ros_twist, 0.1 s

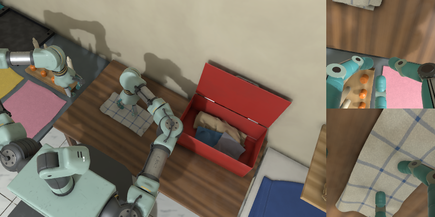R 525 86 32, 0 0 -100, -100 5 0, 93, tips 0 -88 141, 33 19 147, -33 19 146. L 413 319 134, 14 -10 -98, -79 -61 -5, 27, tips 0 22 146, 19 -11 147, -18 -10 146. Base. Camera -84 -304 1232, 49 18 -85, 49 -87 10

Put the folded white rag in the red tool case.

right_twist: {linear: {x: 0.000, y: -0.007, z: -0.044}, angular: {x: 0.00, y: 0.00, z: 0.00}}
right_gripper: {position: 0.096}
right_thumb: {thumb_x: 0.000, thumb_y: -0.014, thumb_z: -0.004}
right_index: {index_x: 0.000, index_y: 0.000, index_z: 0.000}
right_middle: {middle_x: 0.000, middle_y: 0.000, middle_z: 0.000}
left_twist: {linear: {x: 0.000, y: 0.000, z: 0.000}, angular: {x: 0.00, y: 0.00, z: 0.00}}
left_gripper: {position: 0.027}
left_thumb: {thumb_x: 0.000, thumb_y: 0.000, thumb_z: 0.000}
left_index: {index_x: 0.000, index_y: 0.000, index_z: 0.000}
left_middle: {middle_x: 0.000, middle_y: 0.000, middle_z: 0.000}
cmd_vel: {linear: {x: 0.000, y: 0.000}, angular: {z: 0.00}}
